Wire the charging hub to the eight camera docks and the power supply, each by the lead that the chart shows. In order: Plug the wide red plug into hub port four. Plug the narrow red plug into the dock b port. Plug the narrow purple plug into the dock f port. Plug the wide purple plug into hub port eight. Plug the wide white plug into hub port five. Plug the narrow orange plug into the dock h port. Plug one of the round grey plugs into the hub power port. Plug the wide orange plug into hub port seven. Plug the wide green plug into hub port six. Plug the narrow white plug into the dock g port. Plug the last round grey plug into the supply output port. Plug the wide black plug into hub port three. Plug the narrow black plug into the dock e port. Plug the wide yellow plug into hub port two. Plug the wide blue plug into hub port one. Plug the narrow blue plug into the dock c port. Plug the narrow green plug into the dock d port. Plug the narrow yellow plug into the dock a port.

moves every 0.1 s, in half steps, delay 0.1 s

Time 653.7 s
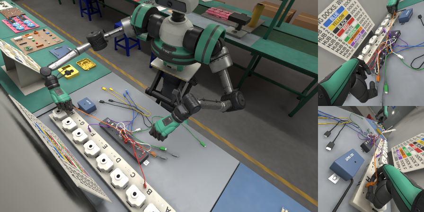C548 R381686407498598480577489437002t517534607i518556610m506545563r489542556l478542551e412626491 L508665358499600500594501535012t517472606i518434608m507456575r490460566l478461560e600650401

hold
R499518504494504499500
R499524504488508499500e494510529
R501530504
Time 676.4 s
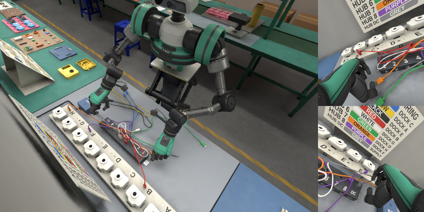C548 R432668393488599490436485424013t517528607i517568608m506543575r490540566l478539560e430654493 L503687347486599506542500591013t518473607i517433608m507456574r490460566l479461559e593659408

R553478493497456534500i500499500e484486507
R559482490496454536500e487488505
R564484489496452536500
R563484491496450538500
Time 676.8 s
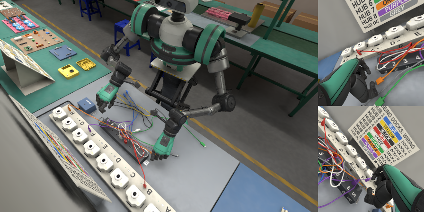C548 R443663391468593481468471410012t517528607i517567608m506543575r490540566l478539560e427652493 L503687347486599506542500591013t518473607i517433608m507456574r490460566l479461559e593659408

R561484491496450538500
R561484491496450538500
R561484491496452536500
R561484491498452536500
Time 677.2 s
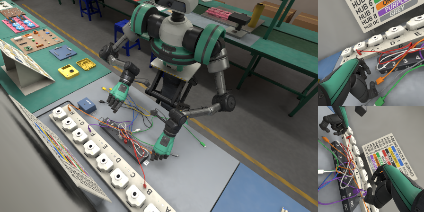C548 R453660388455583468504466406012t517528607i517567608m506543575r490540566l478539560e426650493 L503687347486599506542500591013t518473607i517433608m507456574r490460566l479461559e593659408

R557484492497454534500
R553486493497458532500e486478491
R538490494497468524500
R526492495499478514500
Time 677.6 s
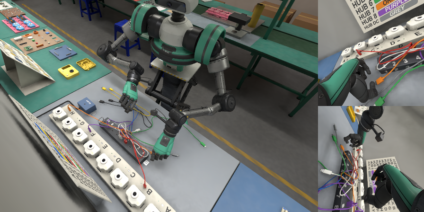C548 R464657386448570452540470413012t517528607i517567608m506543575r490540566l478539560e423647492 L503687347486599506542500591013t518473607i517433608m507456574r490460566l479461559e593659408

R513498499499490506500
hold
R500500500500500500500
hold
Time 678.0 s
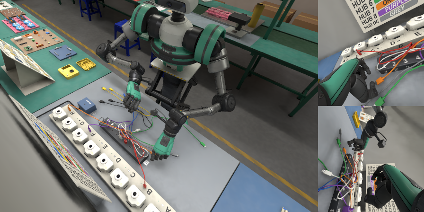C548 R467656386448568448547471416012t517528607i517567608m506543575r490540566l478539560e422645491 L503687347486599506542500591013t518473607i517433608m507456574r490460566l479461559e593659408

hold
L500512502498500498500t500501500i500499500
L497524505
L494538509499500496500
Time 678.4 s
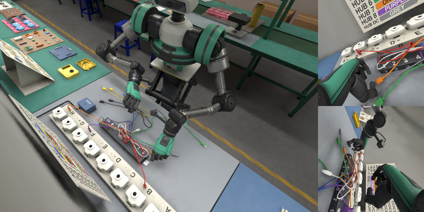C548 R467656385448568448546471416012t517528607i517567608m506543575r490540566l478539560e422645491 L503689347487599506542500591013t518473607i517433608m507456574r490460566l479461559e593659408

L492542509
L495538505
L500530502
L502522500
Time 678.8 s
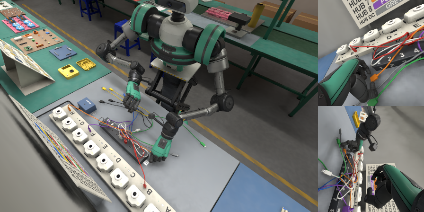C548 R467656385448568448546471416012t517528607i517567608m506543575r490540566l478539560e422645491 L502697348488599506542500591014t518474607i517432608m507456574r490460566l479461559e592661410

L500514500
L500510500
L502508500t499500500
hold
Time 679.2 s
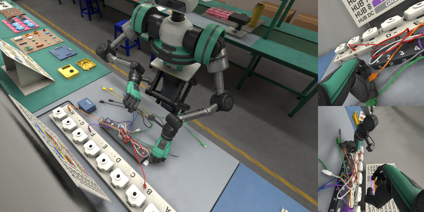C548 R467656386448568448546471416012t517528607i517567608m506543575r490540566l478539560e422645491 L502698348488599506542500591014t518474607i517433608m507456574r490460566l479461559e591662411

hold
Lt499497500i500503500
Lt499495500i500505500
Li500505500
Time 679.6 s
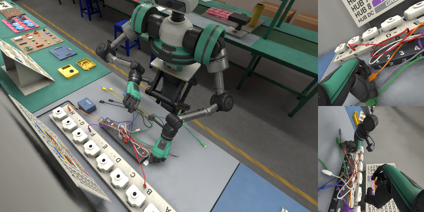C548 R467656386448568448546471416012t517528607i517567608m506543575r490540566l478539560e422645491 L502698348488599506542500591011t518471607i517435608m507456574r490460566l479461559e591662411

Li500505500
Li501505500
Lt500498500i501505500
Lt500497500i501505500
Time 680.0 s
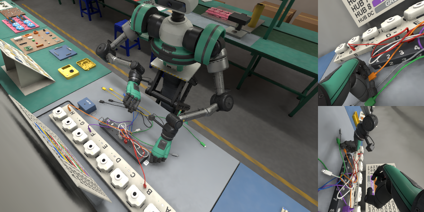C548 R467656386448568448546471416012t517528607i517567608m506543575r490540566l478539560e422645491 L502698348488599505542500591006t518469606i518440608m507456574r490460566l479461559e592662411

Lt500499499i500502499
Lt500496498i500504498m500500498r500500498l500499498
Lt500493497i501507497m500500497r500500497l501500497
Lm500500497r500500497l501500497
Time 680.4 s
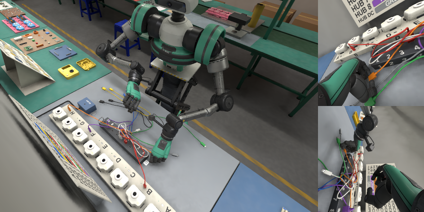C548 R467656386448568448546471416012t517528607i517567608m506543575r490540566l478539560e422645491 L502698348488599505542500591004t518468606i518441607m507456573r490460565l479461558e592662411

L502504500500500498500m500500497r500500497l501500497
Lm500500497r500500497
hold
Lm500500497r500499497l500500498
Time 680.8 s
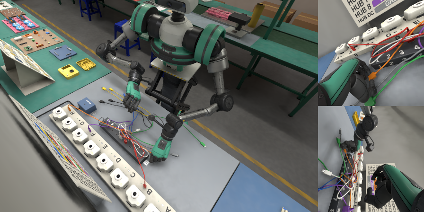C548 R467656386448568448546471416012t517528607i517567608m506543575r490540566l478539560e422645491 L502698348489599505542500591003t518467606i518441608m507456569r490460561l479461555e592662411

hold
Rt500501499i500498499 L500502500t500490495i502512494m500500497l500499498
Rt500503499i501495498m500500498r500500499l501500499 L500496500t501484491i503517490r500499499
Rt500500499i500498499m500500499r500501500l501500500 L502480502502504502500t502483491i504518489m500499498r500499498
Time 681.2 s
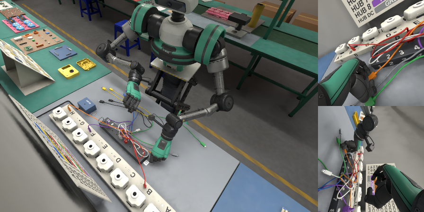C548 R467656386448568448546471416011t517529606i517566608m506543575r490540566l478539560e422645491 L502698348489599505542500591003t518466605i518441608m507456566r490459558l479460553e592662411

Rt500500501r500500501 L501460506504508509500t502483491i504519488m500499498l500499499
Rt500499501i500501501m500500501r500500501 L499446512510516521500r499499499
Ri500501501 L497444522516526532500r499499499l500499499
L498450530520532541500
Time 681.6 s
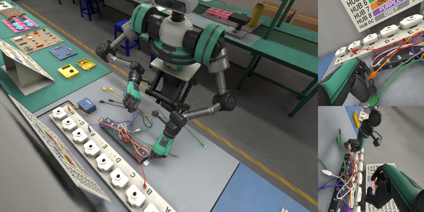C548 R467656385448568448546471416010t517529607i518565608m506543574r490540566l479539560e422645491 L502690350480597511549500587002t518465605i518441609m507455564r490458557l478459552e594660410

L498460536521536545500
L498470540523538548500
L497478544523538548500
R504498501 L495480544523536548500
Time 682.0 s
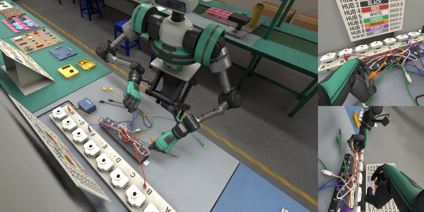C548 R467656385448568448546471416010t517529607i518565608m506543574r490540566l479539560e422645491 L500682360456583535570508571002t518465605i518441609m507455563r490458556l478458551e603658414

R508498500 L495482542523536546500
R527494498 L498482540523536546500
R550488494 L497482542523536548500
R579480492 L497482544523536548500
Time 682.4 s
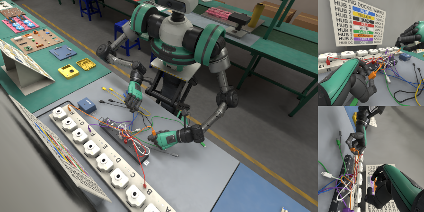C548 R470656385448568448546471416010t517529607i518565608m506543574r490540566l479539560e423646490 L499678368445563555580520557002t519465605i518441609m507455563r490458556l478458551e601661417

R602474491 L497482544523538548500
R606478492e563512424 L497482542523536548500
R596490492e559508435 L496484540521534545500
R571510493 L495486534517528536500
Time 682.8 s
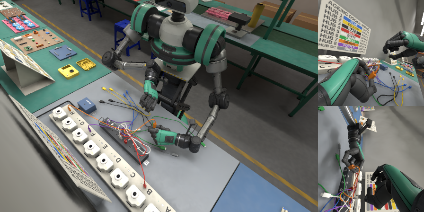C548 R491651383448568448546471416010t517529607i518565608m506543574r490540566l479539560e437649473 L498673378446531578582542540002t519465604i518441609m507455563r490458556l478458551e588667419

R548530494 L497490526511522525500
R526534495 L499492516507512514500
R513528497
R506518499 L500498502502502500500
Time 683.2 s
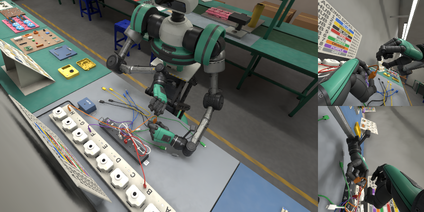C548 R498657382448568448546471416010t517529607i518565608m506543574r490540566l479539560e442652471 L498671382451520585580549534002t519465604i518441609m507455563r490458556l478458551e584668419

hold
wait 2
L500500500
hold
hold
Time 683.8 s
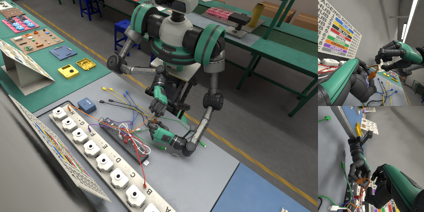C548 R498658382448568448546471416010t517529607i518565608m506543574r490540566l479539560e442652471 L498671382452520585580549534002t519465604i518441609m507455563r490458556l478458551e583668418

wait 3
R503504497504506499500
R504510491511512498500
R505518487515520499500
R507520485516524499500
